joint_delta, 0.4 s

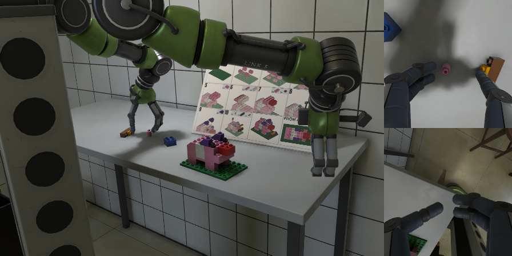R joints 28 -14 91 42 -72 91, 367 -297 816, 0 0 -100, -66 -75 0, 14, tips 0 -16 129, 12 15 130, -12 15 130. L joints 19 -15 84 -35 -85 -62, 279 347 773, 3 -4 -100, -63 78 -5, 70, tips 0 59 150, 12 -28 145, -12 -29 145. Torso joints 786. Base. Camera -187 -724 1138, 49 81 -31, 85 -53 -6

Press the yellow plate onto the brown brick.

R500500499500501500499t500500500i500500500m500500500 L514477570512475461499t500499500i500501500m500501500 B500500500
